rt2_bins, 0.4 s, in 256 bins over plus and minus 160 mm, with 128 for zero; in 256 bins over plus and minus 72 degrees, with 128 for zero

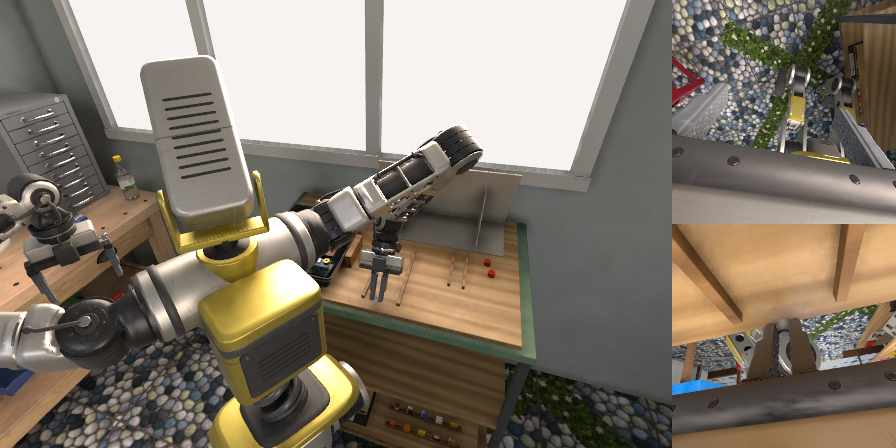R 47 -356 44, -27 43 -86, -85 -53 0, 13. L 290 229 278, 0 0 -100, 0 -100 0, 110. Base. Camera -480 136 768, 68 -48 -56, -60 -80 -5

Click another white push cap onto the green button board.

0 156 111 165 128 128 128 255 128 128 128 128 128 128 0 128 128 128
